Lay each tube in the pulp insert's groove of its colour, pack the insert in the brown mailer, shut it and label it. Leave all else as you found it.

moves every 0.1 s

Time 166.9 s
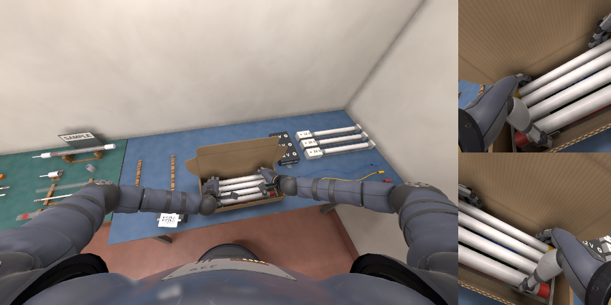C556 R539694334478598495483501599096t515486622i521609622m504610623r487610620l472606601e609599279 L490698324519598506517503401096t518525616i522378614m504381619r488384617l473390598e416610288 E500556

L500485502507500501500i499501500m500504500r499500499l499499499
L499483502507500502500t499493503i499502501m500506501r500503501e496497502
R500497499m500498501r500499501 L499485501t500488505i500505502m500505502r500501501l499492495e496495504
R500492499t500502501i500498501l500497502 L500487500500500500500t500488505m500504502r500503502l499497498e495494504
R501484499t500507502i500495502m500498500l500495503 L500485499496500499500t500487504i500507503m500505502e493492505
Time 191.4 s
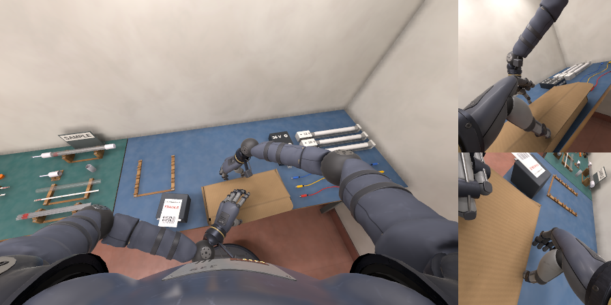C556 R507688341523597498403523499062t514507624i521584625m504584625r487585622l473587609e574598303 L515671298552573545479562424096t515511623i521396625m504396625r488395621l472397603e412619274 E500556

R502505499 L501526497e510508494
Rt501502500 L501526498t499501499e510507495
Rt501503500 L501525498t499501499
L501523498t500500499
L501521498t500499500
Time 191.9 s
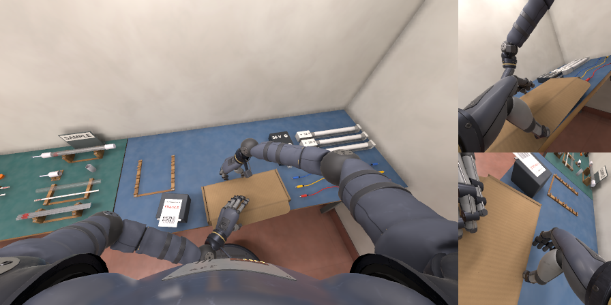C556 R508689341523597498403523499061t515508624i521584625m504584625r487585622l473587609e574598303 L516683296552573545479561424096t516508623i521396625m504396625r488395621l472397603e417623271 E500556

Rt501503501 L500521500t500498501
L500520503t499497501
Rt502504501 L500517504t498499501
hold
Rt502504500 Lt496497501
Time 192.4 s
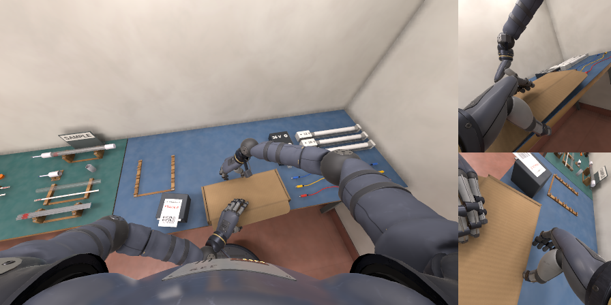C556 R508688341523597498403523499060t515509625i521584625m504584625r487585622l473587609e574598303 L515691296552573544479561424096t518509624i521396625m504396625r488395621l472397603e421625269 E500556

L499500504t495497500
Lt495497500
hold
Rt502504500 Lt495498500
hold
Lt495498500
Lt495498500
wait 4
Rt503504500 L498499508t495498500
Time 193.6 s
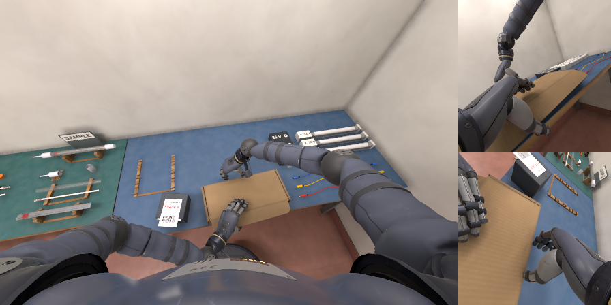C556 R508688341523597498403523499060t515509624i521584625m504584625r487585622l473587609e574598303 L516691296552573544479561424096t516507624i521396625m504396625r488395621l472397603e421625268 E500556

L498499511
L497497515
Rt504505500 L497494516e497494511
L497490518t496498500
Ri502500500 L497487519
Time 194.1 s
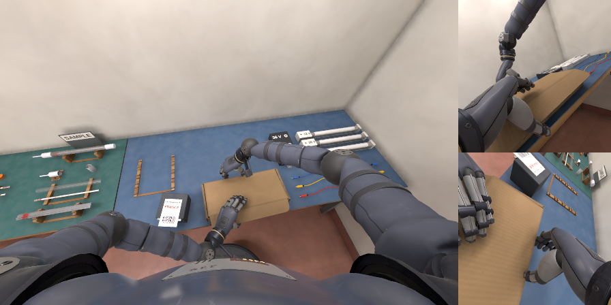C556 R508688342523597498403523499060t513509624i519584625m504584625r487585622l473587609e574598303 L515689299552574544478561423096t516509623i521396625m504396625r488395621l472397603e420623271 E500556

L497484520500498501500
Rt506504500 L497482521498496503500
L498480522496494505500t493496500
Rt507504500i503499500 L498480524495493506500t492495500
Rt508504501 L497484527493492507500e499493513
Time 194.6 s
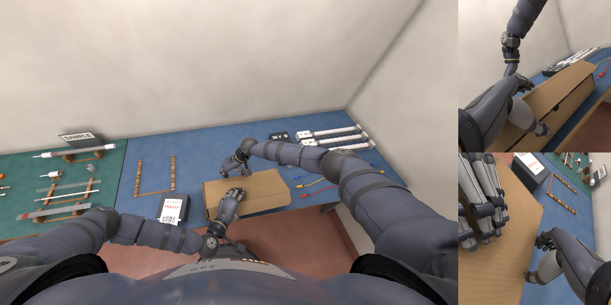C556 R508688343524597499403524500061t512509624i519585625m504584625r487585622l473587609e573598303 L513680306542581541482552416096t515508623i521396625m504396625r488395621l472397603e416621274 E500556

Rt509505501i504499500 L495490528492491508500t492496500e501493514
Ri504499500 L494494526492491508500t493498500e504495512
Rt510505501i504499500 L495497524492492507500e505496511
Rt511506501i504499500 L497499519493494506500t498499500
L499500513495496504500t501498500
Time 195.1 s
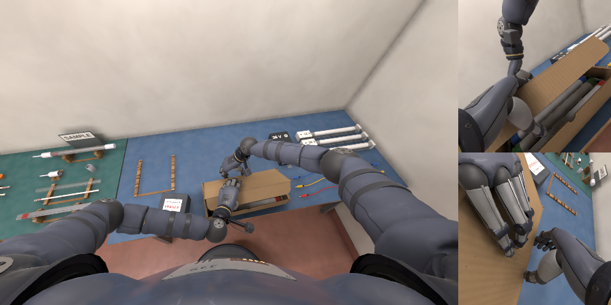C556 R508687343525597499403525499061t512508624i521584625m504584625r487585622l473587609e574597303 L511678314527590535489539409096t509507623i521395624m504395625r488395621l472397603e418619278 E500556

Rt511506501 L500500509t503498500
Rt512506501 Li499502501
Lt503500500i499502501
Rt513506500i502500500 Li499502500
Lt501499501i500502500
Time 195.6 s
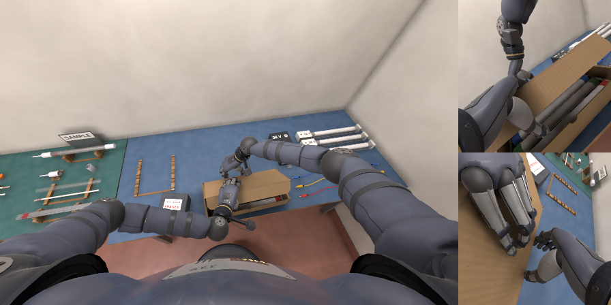C556 R508687343524597499403524499060t512509625i522584625m504584625r487585622l473587609e574597303 L510678315525591534490538408096t515507623i520396625m504395625r488395621l472397603e419619279 E500556

R503508492t514506500i501500500 Li500502500
Lt499501501r500502500l500501500
R502508492t515506500 Lt500495502i500503501m500503500r500506500l500504502
Lt501485503i500506502m500505501
Lt501478504i500508502m500506501
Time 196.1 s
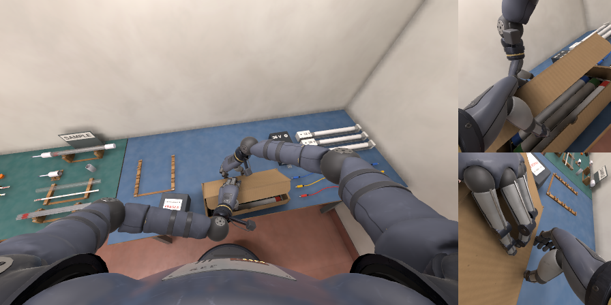C556 R508687343524597499403524499060t513509624i522585625m504584625r487585622l473587609e574597303 L510678315525590535490538408094t515507624i520398625m504399626r488400621l472403606e419619279 E500556

R502508493t516506499 L500501503t500487502i500507502m500503500
R501508494i501499500 L501497498501500501500t499497501i500505502m500501500
R501507496t516506499 L502492491503500502500t498504499i500503501m500499500
R501507497t516507500i500499500 L503487485504500502500t498506499i501502501
R501506497 L504485481504499501500t499503499i501500500l500498499
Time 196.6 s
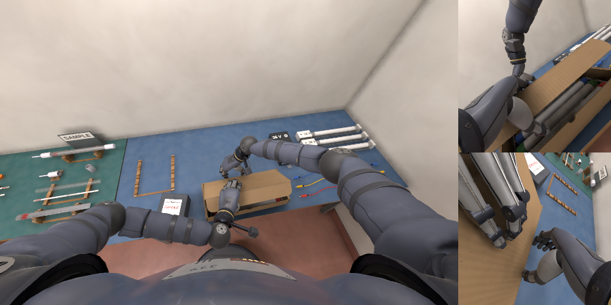C556 R508687343524597498403524498061t517508624i522584625m504584625r487585622l473587609e573597303 L511674310522589540490543410094t515508623i521401626m504398626r488401621l472403606e419620276 E500556

R500506497i499500500 L504485480503498501500t500498501i500499500m500501500l500499500e505504495
R500506497t512507500 L504483479501498502500t501497501i499496499m500500499r500498500
Rt510508500 L504481481497497502500t501501501i500498500m500501500r500497500l500495497
L504481482494497503500t500499501i500502500m500502500r500501500l500498499
Rt508509500 L503484488493497503500r500502500
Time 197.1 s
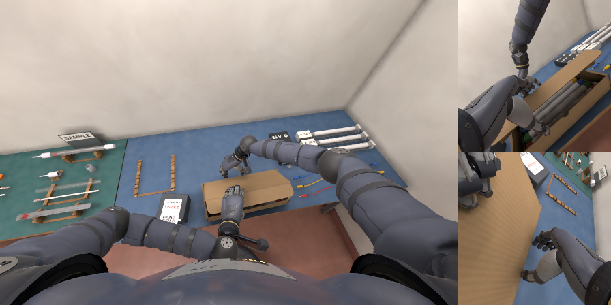C556 R507688344524597498403524498061t519508624i522584625m504584625r487585622l473587609e572598303 L512665300517591538493539408092t515507624i521400626m504400626r488400621l472400605e422623273 E500556

Rt507509500 L501487495492497503500t500494501i500499500m500501500r500504500l500502501
L500489498492497502500t500488502i500502501m500501500l500502501
Rt506509500 L500490499494497502500t500498500i500504500m500504500r500504500l499500500
Rt505509500 L500492500495498502500t500501499i500503500l500501501e505499505
L500494500496499502500t500503499i501504499m500504500r500505500
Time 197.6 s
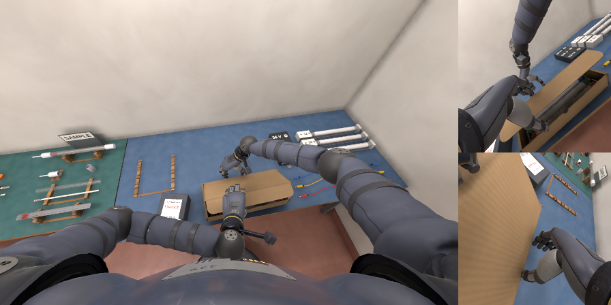C556 R507688344524597498403524498061t518508624i522584625m504584625r487585622l473587609e572598303 L512659299511596527496528404083t515501625i521404626m504404626r488405621l472402606e425623274 E500556

Rt504510500 L499495502497499501500t500500499i501501499m500504500l500502501
L499496502497498501500t500498499i500502499m500504499r500505500l500505502
Rt504510500 L498495502497498502500i500504500m500504500l500502501
Rt504510500 L499495501497499502500t500496500i500505500m500505500r500505500l501505502
Rt504510500 L499497502497499501500t500494500i500506500m500505500l501506502
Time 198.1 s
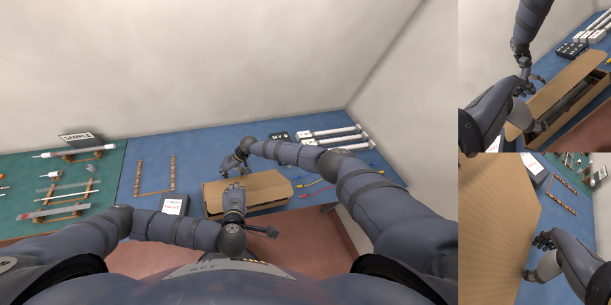C556 R507688344524597498403524498060t516509625i522584625m504584625r487585622l473587609e572598303 L511657299508597522498522403073t515498624i521410625m504411625r488412621l472407608e426623275 E500556

Rt504510500 L499498503497498501500i500505500m500505500r500505500l500505502
R501505497t504509500 L499499503497498501500t500495500i500505500m500505500l500505501
Rt504508500 L499500503t500495500i500505500m500505500r500505500l500505500
L499500503498500501500t500495500i500505500m500505500r500504500
Rt504507500 L498500504498499501500t500495500i500505500m500505500r500505500l500503500
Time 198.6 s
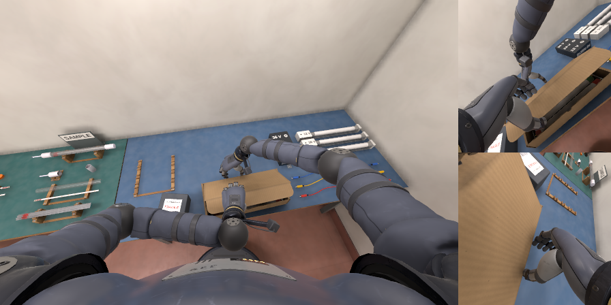C556 R507688344524597498403524498058t516511625i522584625m504584625r487585622l473587609e572598303 L511657301506598518499518402059t515491624i521417625m504418625r488418621l473416609e427623276 E500556

L498500504498499500500t500495500i500505500m500505500r500505500l500504500
Rt504506500 L498501503498499500500t500496500i500505500m500504500l500504500
L499501502t500496500l500503500
Lt500497500
Lt500490499i500505499m500503499
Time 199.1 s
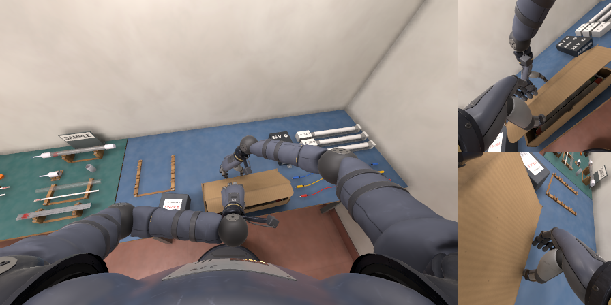C556 R507688344524597498403524498058t515511625i522584625m504584625r487585622l473587609e572598303 L510657302506599516500516401046t515484624i521423625m504423625r488423621l473420609e427622276 E500556

Rt504505500 Lt500497500i500502500m500501500
Lt500502500i500497500m500498500r500498500l500499500
Rt503505500 L500502503497500500500
Rt503504500 L499504506494500500500t500505500i500495500m500496500r500497500l500497500
L498505508494500500500
